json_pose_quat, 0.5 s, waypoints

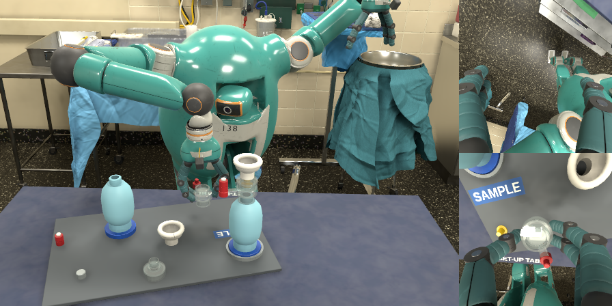R 429 -247 87, 1 4 -100, -35 -94 -4, 35, tips 0 -26 145, 12 27 147, -12 26 146. L 256 357 360, 0 -1 -100, 0 -100 1, 126, tips 0 75 145, 12 -74 147, -12 -74 147. Base. Camera 1297 -594 647, -81 39 -44, 43 91 1
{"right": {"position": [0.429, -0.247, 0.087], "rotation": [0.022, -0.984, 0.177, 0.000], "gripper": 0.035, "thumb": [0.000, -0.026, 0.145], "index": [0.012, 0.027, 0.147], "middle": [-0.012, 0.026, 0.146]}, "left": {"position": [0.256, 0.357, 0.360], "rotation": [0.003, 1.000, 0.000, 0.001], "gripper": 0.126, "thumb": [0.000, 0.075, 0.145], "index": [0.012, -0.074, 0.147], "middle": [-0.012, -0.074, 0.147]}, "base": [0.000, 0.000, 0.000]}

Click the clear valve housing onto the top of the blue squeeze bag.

{"right": {"position": [0.398, -0.397, 0.195], "rotation": [0.005, -0.997, 0.073, -0.001], "gripper": 0.021, "thumb": [0.000, 0.006, 0.130], "index": [0.012, -0.002, 0.136], "middle": [-0.012, -0.001, 0.136]}, "left": {"position": [0.256, 0.356, 0.360]}}
